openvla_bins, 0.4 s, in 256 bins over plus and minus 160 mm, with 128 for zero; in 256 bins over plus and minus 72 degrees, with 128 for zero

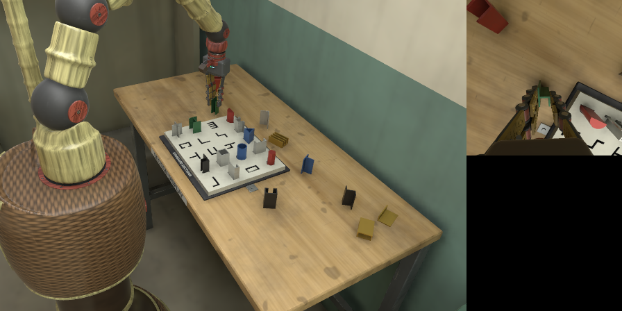R -68 -212 1615, -5 79 61, 85 36 -39, 21. Base. Camera 876, 4 -79 -61

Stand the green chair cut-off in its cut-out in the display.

129 112 116 128 128 128 0 128 128 128
